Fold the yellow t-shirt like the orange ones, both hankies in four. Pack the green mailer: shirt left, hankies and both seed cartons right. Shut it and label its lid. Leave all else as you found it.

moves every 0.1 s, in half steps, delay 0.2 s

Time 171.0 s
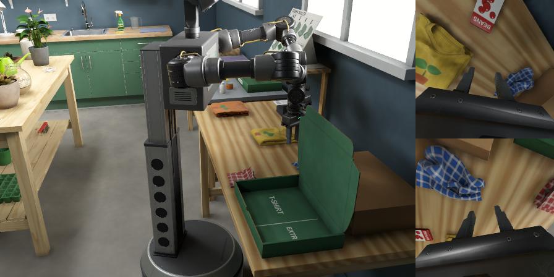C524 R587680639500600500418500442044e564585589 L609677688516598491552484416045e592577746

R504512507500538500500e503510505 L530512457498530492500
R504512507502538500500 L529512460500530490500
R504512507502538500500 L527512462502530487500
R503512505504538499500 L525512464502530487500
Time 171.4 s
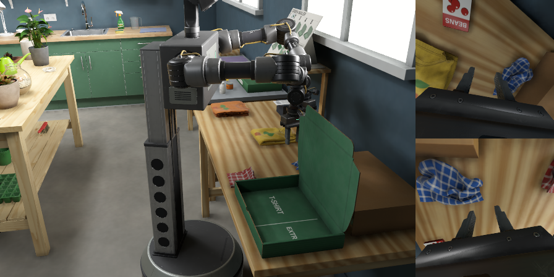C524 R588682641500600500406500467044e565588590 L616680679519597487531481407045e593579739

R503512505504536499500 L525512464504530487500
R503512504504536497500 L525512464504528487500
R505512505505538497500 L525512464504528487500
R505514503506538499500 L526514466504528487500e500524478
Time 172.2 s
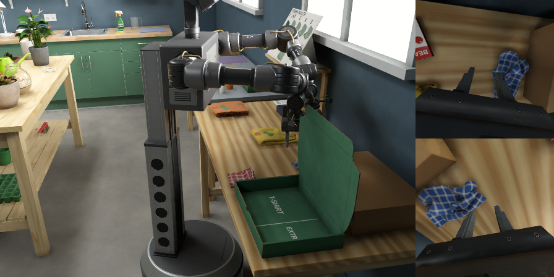C524 R590688642503600505402502520044e564596587 L626685664529594482487485402045e592586726

R506514499504538497500 L526514466504528487500e498524478
R506514501504536499500 L524516467504528487500e497524476
R506514501504536499500 L523514465504528487500e497526476
R504516501506538499500e497512495 L524516467505530487500e496530480
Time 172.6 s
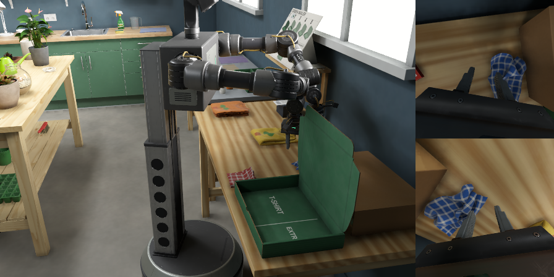C524 R591691642506600508411502546044e563601585 L632689657534592478466490406045e592591721

R504514499505538497500e496514493 L523514465504530487500
R506512499504532497500 L521512471504524489500
R504510499502526500500 L518510476502520491500e495518487
R502508500502520500500 L513506481503516493500e496520493
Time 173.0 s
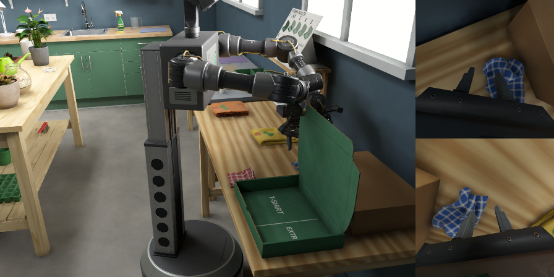C524 R592694642509599509426501567044e563604584 L636692650536589474448497415045e591596717

R500506502502514500500 L510506488501510494500e498516498
L505504493499506496500e500510498
hold
L500498500500500500500
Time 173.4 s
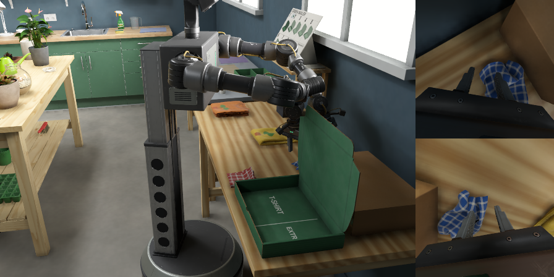C524 R592695642510599509434500575044e562606584 L638693648538588472440500420045e590599715

hold
L498500500
R500502500 L498502500
R500506500 L498506500
R500512500500502500497 L500512500
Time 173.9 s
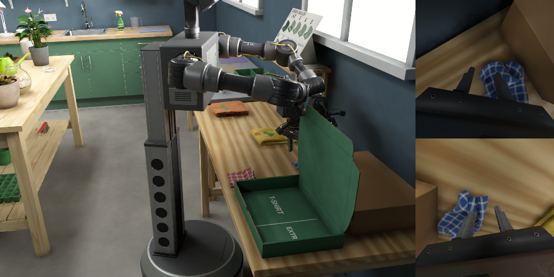C524 R592695642510599509433500575044e562606584 L638693648538588472440500420045e590599715

R500518500 L500518498
R498524500 L500524498
R496528503 L500528500
R498532502 L498532500
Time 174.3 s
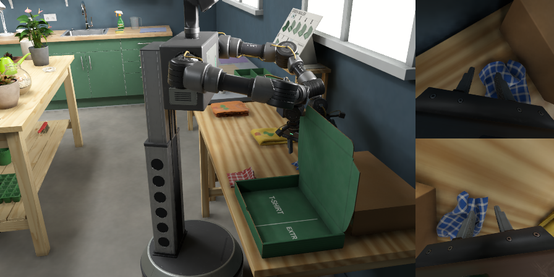C524 R592699642510599509434500575041e562608585 L638697647538588472440500420045e590602714

R498532502 L498534500
R498530500 L500530500
R500526500 L500526500
R498522502 L500520500
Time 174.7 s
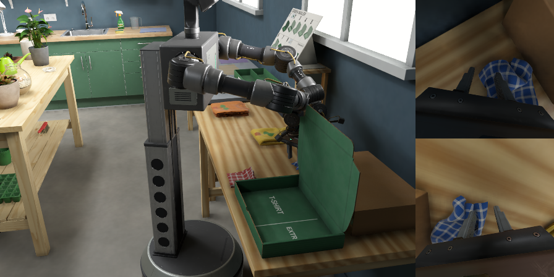C524 R592705643510599509434500575041e562613586 L638704647538588472440500420045e589608713

R498514502 L498514500
R500508500 L498510500
R500504500
hold
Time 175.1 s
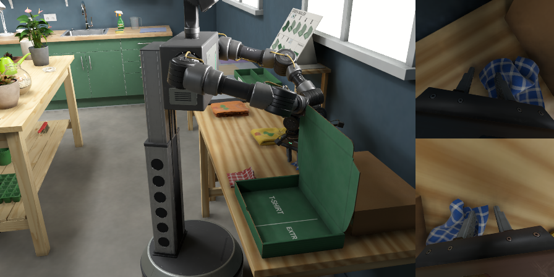C524 R592708643510599509434500575041e561615586 L638707647538588472440500420045e588610712

hold
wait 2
R500504500502500500494 L502500500500500500494
hold
L500500500
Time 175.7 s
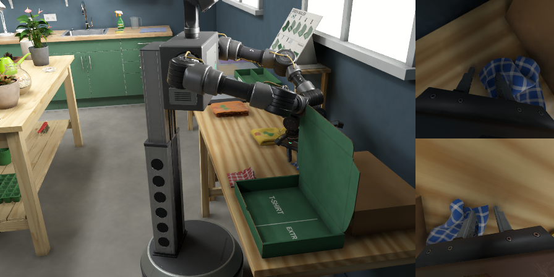C524 R592708643511599509434501575041e561615586 L638707647538588472440500420045e588610712

R498504500500498502500
R498504500500498502495 L500498500500500500494
hold
R498504500500500502497
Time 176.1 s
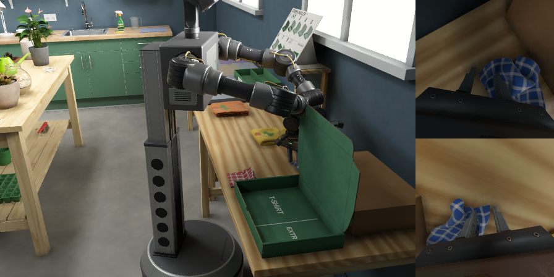C524 R592708643511599509434501575030e561615586 L638707647538588472440500420033e588610712

hold
hold
hold
R498504500502500500496 L500500500500500500495
hold
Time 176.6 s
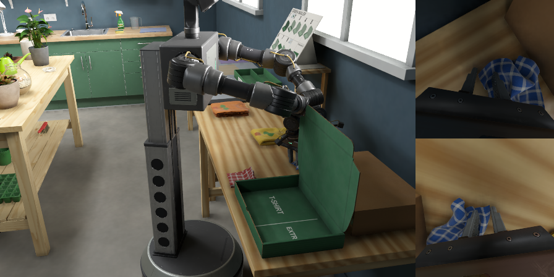C524 R592708643510599509434500575027e561615586 L638707647538588472440500420033e588610712

hold
R498504500500500502500
R498504500500500502495 L500502500500500500494
hold
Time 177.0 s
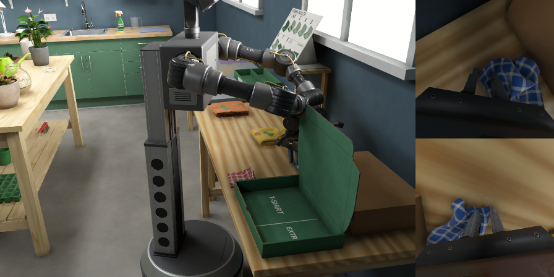C524 R592708643511599509434501575023e561615586 L638707647538588472440500420028e588610712

L500500500
hold
R498504500500500500495 L500500500500500500494
L500500500
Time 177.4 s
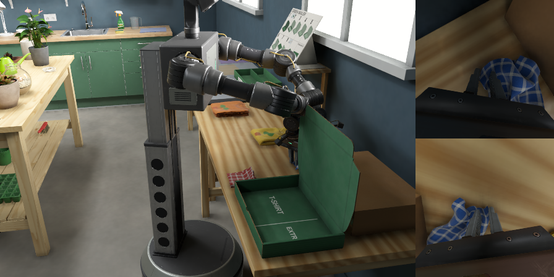C524 R592708643511599509434500575019e561615586 L638707647538588472440500420022e588610712

hold
hold
R498504500500500502496 L500500500500500500493
hold
hold
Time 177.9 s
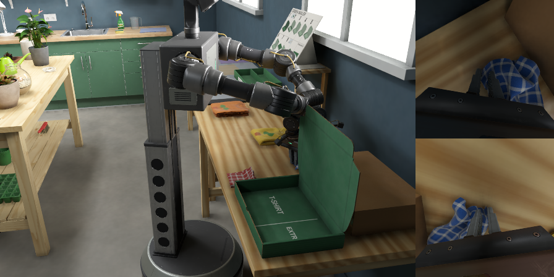C524 R592708643511599509434501575010e561615586 L638707647538588472440500420010e588610712

hold
R498504500502500502497 L500500500500500500497
hold
R498504500500500500505 L500500500500500500506
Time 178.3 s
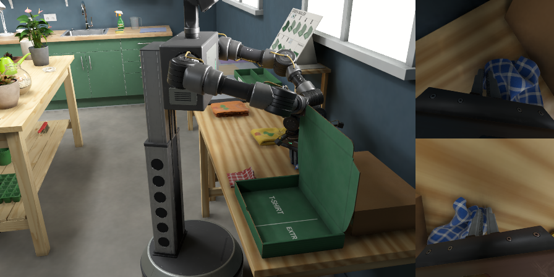C524 R592708643511599509434500575003e561615586 L638707647538588472440500420002e588610712

hold
R498504500500500500495 L500500502500500500495
R500504500
L502500500
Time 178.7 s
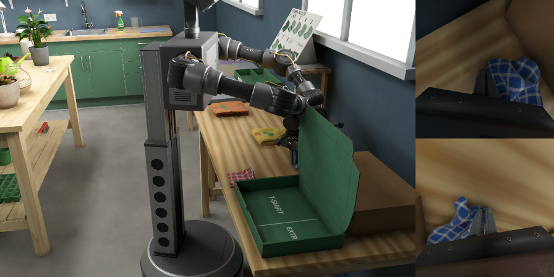C524 R592708643511599509434501575005e561615586 L638707647538588472440500420006e588610712

hold
hold
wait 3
R498494500 L498492500500498500500
R496484501500498502500 L496482503498496502500
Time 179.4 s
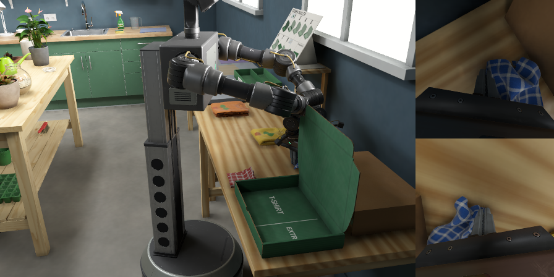C524 R592708643511599509434501575002e561615586 L638707647538588472440500420002e588610712

R494470499 L493470507498494502500
R492456500500496500500 L492462510498494502500
R490444500e507454493 L488450513498492500500
R487436498498496500500e507448493 L486442513498490502500
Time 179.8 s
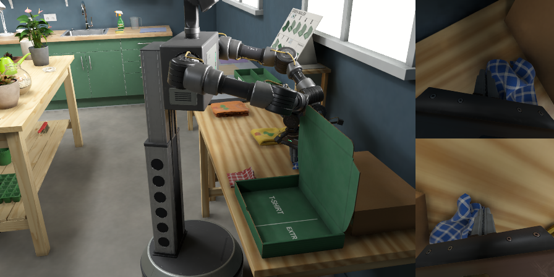C524 R591703643510599509433500574002e562612584 L637702648538588473443499418002e590606715

R489434496498494500500 L487442517498486502500
R491436496498492500500 L486444519497482505500
R495446495498490498500 L486450523495476505500
R497454495498488498500e501454496 L486452523495470507500
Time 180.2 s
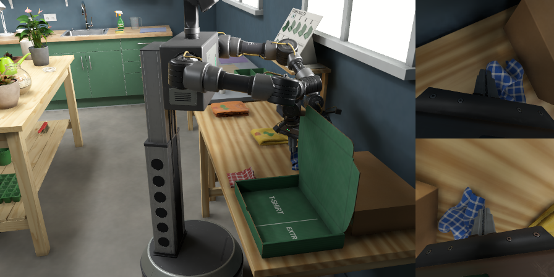C524 R589691642510599509430501572002e562604583 L634691651539588474450497414002e591599719

R496458493498486498500 L487456525495466507500
R498458490496484499500 L485456526493466507500
R498460490496484501500 L483460528493466507500
R498458492498486500500e497452495 L485460527493466507500
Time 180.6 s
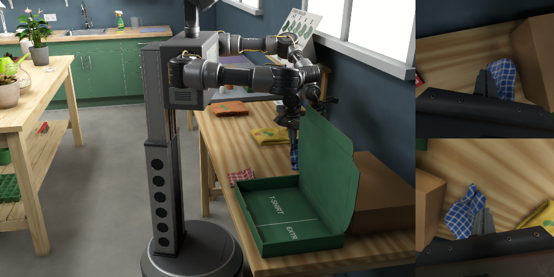C524 R588680641511599508423503564002e562593581 L631680657540589479473490404002e592591725

R501456494498486498500e495450497 L484460530493466507500
R502458491498486498500e495458497 L482462530495466507500
R505464493496486499500e496458501 L481464528495466507500
R507466493498486498500e495450505 L482466524493464507500
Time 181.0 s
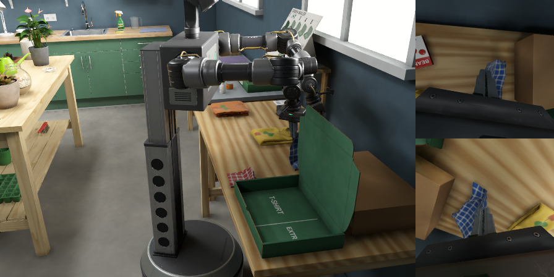C524 R588672639511599507417505556002e561585580 L628672663540590485497485401002e593587730

R505474495498484498500e495460505 L482472524493464507500
R505474495498484498500 L482472522493466506500
R505476497498486498500 L480474522493468507500e496466501
R507474496498486498500 L482476522493466507500e494456499
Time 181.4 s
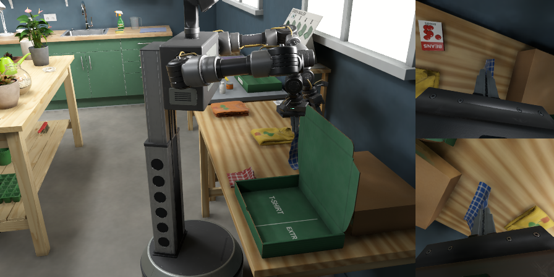C524 R589666638511599506412507546002e560576580 L624666668539592490522480405002e593583732

R509474496496486499500 L482474522495466507500e491450498
R509476496496486499500 L478476523495466507500e492456500
R511474496498486498500 L478474523493466507500e491456504
R509476496498486498500 L478476525493466507500e492464510
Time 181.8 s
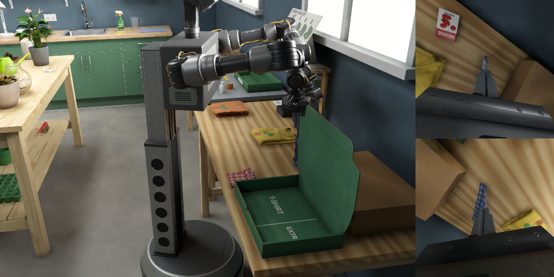C524 R591660637511599505407509537002e560572581 L620660673536593495545478414002e591573732

R512476498498484498500 L478476523493466507500e491466508
R512478500496484499500 L478476521493464507500e491466504
R512480500496486499500 L477478519493466507500e491470506
R514480499498486498500 L477480519493466507500e491470506
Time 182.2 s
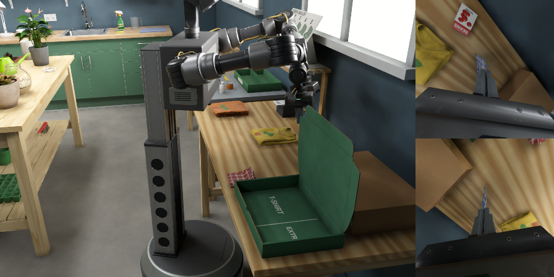C524 R594656636512599505404510527002e559568582 L615655677532595498566476429002e589566734

R514480499498486498500 L477482517493466507500e488468502
R515482501498486498500 L478484515493466507500e491476504
R513486502498486498500 L478486513493466507500e493482507
R515484503498486498500 L478484513493466507500e493480506
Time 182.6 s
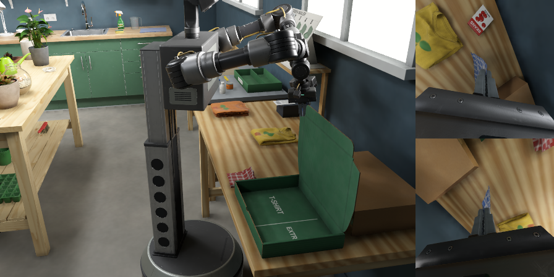C524 R596652636512599504402511517002e558565584 L611652681528596501582477448002e587560735

R517486505498484498500 L478486513493466507500e491476504
R517486505496484499500 L478486511493466507500e491480506
R517486503496486499500 L476486511493466507500
R515486503498486498500 L476486511493466507500
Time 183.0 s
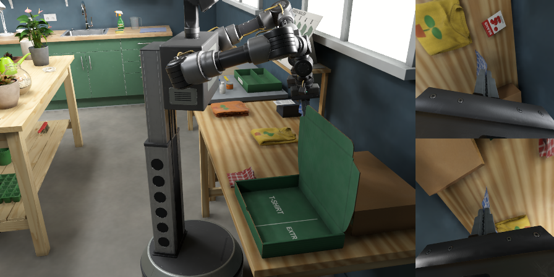C524 R600649637513599503401512506002e559563586 L606649683522597502593479471002e586556736

R517486505498486498500 L476486511493466507500
R517488505498486498500 L478488511493466506500e494484511
R515488503498488498500 L480490510495470505500e489474506
R511490504498490498500 L483490507495476505500e491480506
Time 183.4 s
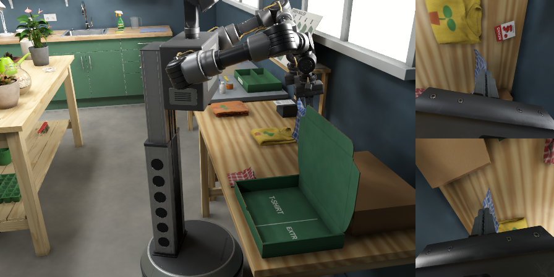C524 R603646638513599502401513495002e559561589 L601646686517598503598483496002e585554740

R509492502498492498500 L485492505497482505500
R506494501500494498500 L491494504498488502500
L496498503498494502500
R502500500500498500500
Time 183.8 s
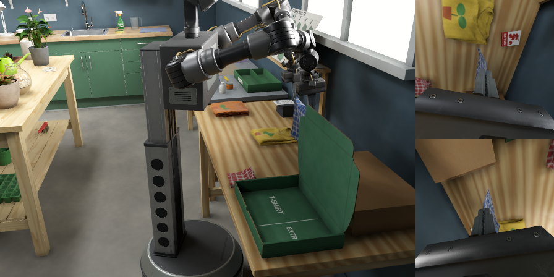C524 R605644638514599502401514490002e559560591 L599645687514599502599486509002e584551741

hold
hold
hold
hold
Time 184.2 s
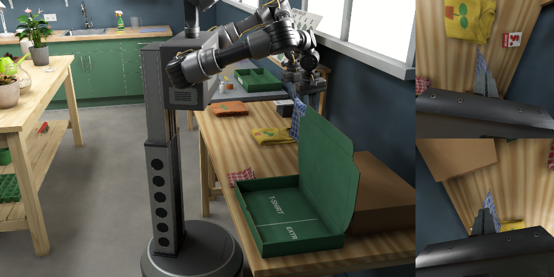C524 R606644638514599502402514489002e559559591 L598644687513599502598486511002e584551741

hold
hold
hold
hold
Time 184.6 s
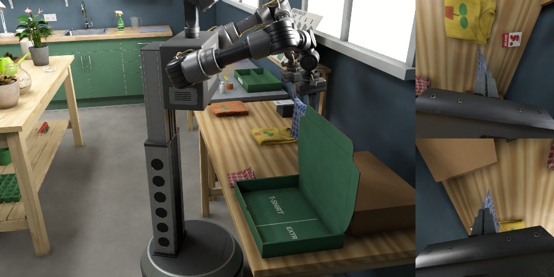C524 R606644638514599502402514489002e559560591 L598644687513599502598486511002e584551741

hold
hold
hold
R496502499 L496502499498498498500
R493506497 L492506500496498499500
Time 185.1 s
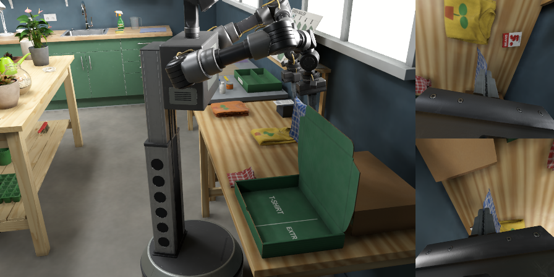C524 R606644638514599502402514489002e559560591 L598644687513599502598486511002e584551741

R489512498502498500500 L490512500491500498500
R487514496 L487514498489500496500
R483518495504498497500 L484518499485500497500
R481522496504498497500 L479522498483500497500
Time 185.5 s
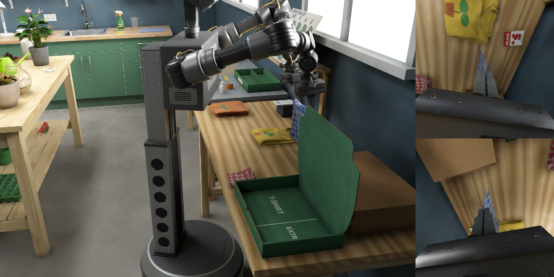C524 R604646638514599503402514488002e559561589 L597647687515599497598485512002e584553745

R478524494504496499500 L477524498483500495500
R480522494504496499500 L479522498483500495500
R482520493 L482520500485500495500
R485518497502498498500 L484518499487502496500
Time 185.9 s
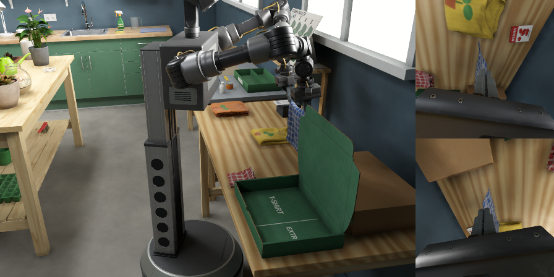C524 R600651637515599506402516486002e558564583 L592651686518597485598484514002e586558752

R489512496502498498500 L487514498489502498500
R491508498 L492510500492500500500
R496504499
L498500500
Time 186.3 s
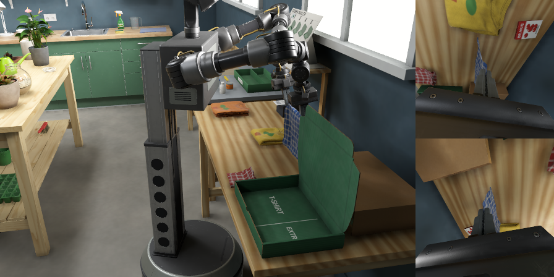C524 R597654636516598507403517486002e558566580 L590654686520595477597483514002e587562756

hold
hold
hold
hold
R494504499500500502500 L494504501
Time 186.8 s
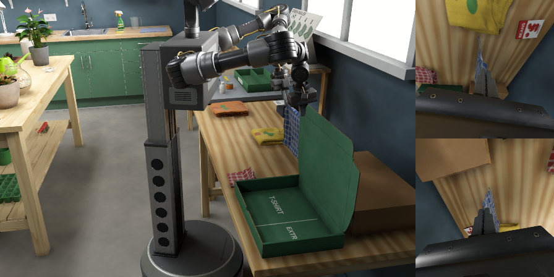C524 R597654636516598507403517486002e558566580 L590654686520595477597483515002e587563756

R489510498 L489510498502500502500
R483516495501500504500 L483516497503500504500
R478520494499500504500 L477520497503498505500
R470524494499500504500 L471524496505498505500
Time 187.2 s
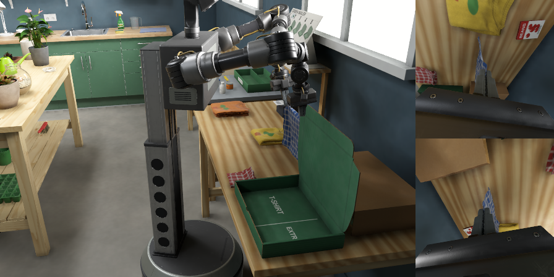C524 R596656636515599508402516486002e558567579 L588656686519596478598484514002e587563755

R464528495499500506500 L464528495506500507500e506506468
R462530493499500506500e501514494 L462530495504500507500
R460530494499500506500e501512496 L460530496504500507500
R460530494499500506500 L460530496504500507500
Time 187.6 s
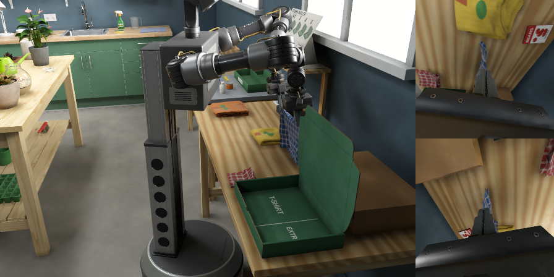C524 R589661635511599507402512486002e558571578 L582661685515597481598488514002e589566749

R462530493499500506500 L460530496501498506500
R462530493499500506500 L462530493501498506500
R462530493497498507500 L462530493504500507500
R462530493 L462530495504500509500
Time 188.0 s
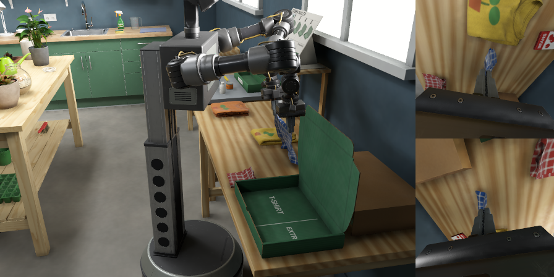C524 R581667634507600507401508486002e558574576 L574667684511598482599492515002e591570743

R462530495499500504500 L462530495502500510500
R462532495499500506500 L462532495500500510500
R464532495 L462532495500500510500
R464532495499500504500 L462532495502500510500
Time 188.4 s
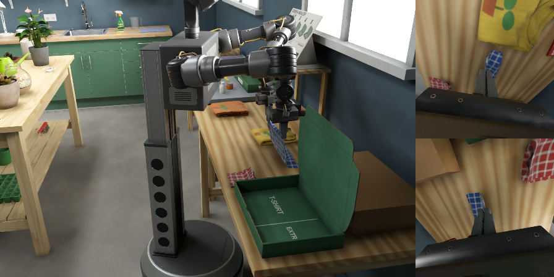C524 R574674632504600506401505485002e559579575 L566674683505599484599498515002e592576738

R466530495499500504500 L464530495502500510500
R468528494 L469526496502500510500
R474522495500500502500 L475522497500500510500
R479516496 L481516498
